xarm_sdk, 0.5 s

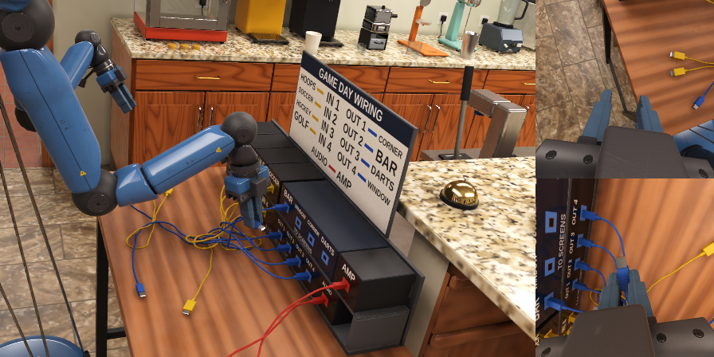R 550 -252 984, 24 -8 -97, -88 -43 -19, 14. L 383 439 992, 52 -29 -81, -46 -89 2, 34. Base. Camera 79 -1300 1662, 38 81 -44, 92 -36 14
right.set_servo_cartesian([549.8, -251.7, 983.9, -169.1, -9.7, -66.1])
right.set_gripper_position(125)
left.set_servo_cartesian([383.3, 439.5, 991.6, 178.3, -36.2, -26.1])
left.set_gripper_position(306)
base.move(0.0, 0.0, 0.0)

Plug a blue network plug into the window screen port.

right.set_servo_cartesian([575.9, -238.6, 984.7, -172.7, -10.9, -43.8])
right.set_gripper_position(0)
left.set_servo_cartesian([383.0, 439.5, 991.7, 178.3, -36.2, -26.1])
base.move(0.2, 0.0, 0.0)
